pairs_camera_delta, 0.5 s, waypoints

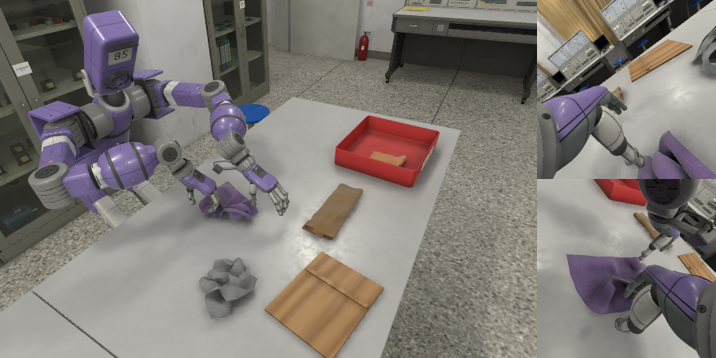R -211 76 1098, -16 75 64, 99 15 7, 42, tips 15 19 124, 21 75 125, 4 75 125, -13 76 121. L -4 88 1074, 15 84 52, -84 -17 52, 88, tips 15 5 125, 21 -99 125, 4 -99 125, -12 -99 122. Base. Camera 1543, -4 -81 -59

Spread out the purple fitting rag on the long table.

R: position x=-12 y=+21 z=+10 rotation rx=+0.1 ry=+0.1 rz=+0.1 grip=+1 thumb thumb_x=+0 thumb_y=+0 thumb_z=+0 middle middle_x=+0 middle_y=+0 middle_z=+0 | L: position x=+0 y=+16 z=+13 rotation rx=-0.1 ry=+0.1 rz=-0.1 grip=-1 thumb thumb_x=+0 thumb_y=+0 thumb_z=+0 index index_x=+0 index_y=+0 index_z=+0 middle middle_x=+0 middle_y=+0 middle_z=+0 ring ring_x=+0 ring_y=+0 ring_z=+0 | base forward=+0 left=+0 turn_left=+0.0
